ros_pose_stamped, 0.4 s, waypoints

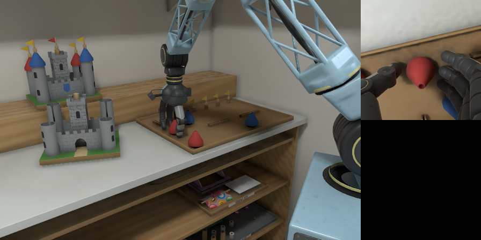R 679 -202 32, 3 -2 -100, 77 -64 3, 68, tips 0 -47 176, 30 44 178, 0 44 178, -30 44 178. Camera 115 728 455, 47 -81 -34, -87 -50 -2
pose: {position: {x: 0.6786, y: -0.2016, z: 0.0320}, orientation: {x: 0.905, y: 0.425, z: 0.007, w: 0.015}}
gripper: {position: 0.0677}
thumb: {thumb_x: 0.0000, thumb_y: -0.0468, thumb_z: 0.1757}
index: {index_x: 0.0303, index_y: 0.0439, index_z: 0.1782}
middle: {middle_x: 0.0000, middle_y: 0.0442, middle_z: 0.1781}
ring: {ring_x: -0.0303, ring_y: 0.0442, ring_z: 0.1779}

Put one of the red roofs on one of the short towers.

pose: {position: {x: 0.6780, y: -0.2017, z: 0.0321}, orientation: {x: 0.905, y: 0.425, z: 0.008, w: 0.015}}
gripper: {position: 0.0528}
thumb: {thumb_x: 0.0000, thumb_y: -0.0382, thumb_z: 0.1757}
index: {index_x: 0.0303, index_y: 0.0351, index_z: 0.1782}
middle: {middle_x: 0.0000, middle_y: 0.0354, middle_z: 0.1781}
ring: {ring_x: -0.0303, ring_y: 0.0356, ring_z: 0.1779}
